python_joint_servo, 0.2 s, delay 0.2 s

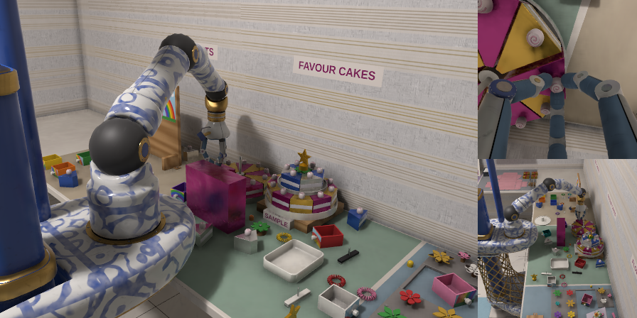R joints -30 59 -2 64 1 58 -46, 580 295 864, -1 -1 -100, 26 97 -1, 12, tips 0 -15 146, 12 6 145, -11 6 145. Torso joints 558. Base. Camera -321 -692 1391, 67 65 -36, 70 -71 2
arm.servo_j([-0.530, 1.033, -0.027, 1.108, 0.026, 1.009, -0.807])
arm.gripper.move(0.012)
arm.move_thumb(0.000, -0.015, 0.146)
arm.move_index(0.012, 0.006, 0.145)
arm.move_middle(-0.011, 0.006, 0.145)
torso.move(0.558)
base.move(0.000, 0.000, 0.000)

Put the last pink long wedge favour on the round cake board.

arm.servo_j([-0.522, 1.041, -0.026, 1.118, 0.026, 0.990, -0.814])
arm.gripper.move(0.000)
arm.move_thumb(0.000, -0.007, 0.141)
arm.move_index(0.003, 0.000, 0.140)
arm.move_middle(-0.002, 0.001, 0.140)
